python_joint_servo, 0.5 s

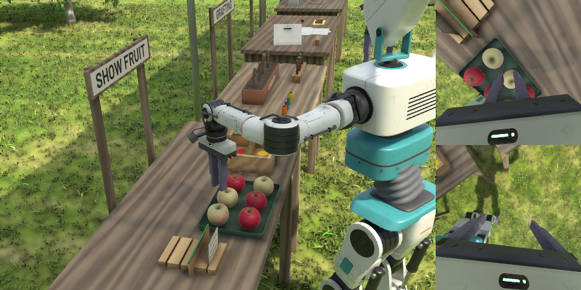R joints -10 132 27 103 -47 92 -152, 377 -341 326, 0 0 -100, 0 -100 0, 128. L joints 67 109 -71 114 96 -85 -79, 274 532 109, 0 0 -100, 99 11 0, 28. Torso joints 380. Base. Camera -846 1275 926, 74 -50 -45, -57 -82 -4
right.servo_j([-0.175, 2.298, 0.478, 1.793, -0.823, 1.605, -2.660])
right.gripper.move(0.128)
left.servo_j([1.174, 1.909, -1.240, 1.982, 1.675, -1.475, -1.374])
left.gripper.move(0.028)
torso.move(0.380)
base.move(0.000, 0.000, 0.000)

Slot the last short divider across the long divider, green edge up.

right.servo_j([-0.176, 2.298, 0.477, 1.795, -0.824, 1.603, -2.659])
left.servo_j([1.192, 2.112, -1.371, 1.785, 1.734, -1.410, -1.512])
